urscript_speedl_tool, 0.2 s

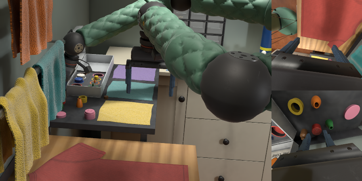R -270 659 1630, -25 97 2, -10 0 -100, 43. L 59 456 1169, 0 100 0, -99 0 10, 110. Base. Camera 708, 2 37 93, 100 -4 0

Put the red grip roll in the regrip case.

speedl(in_tool([0.016, 0.000, 0.060, 0.00, 0.00, 0.00]), a=5) # right
rq_move(155) # right
speedl(in_tool([0.000, 0.000, 0.000, 0.00, 0.00, 0.00]), a=5) # left
rq_move(0) # left
set_base([0.000, 0.000, 0.00])
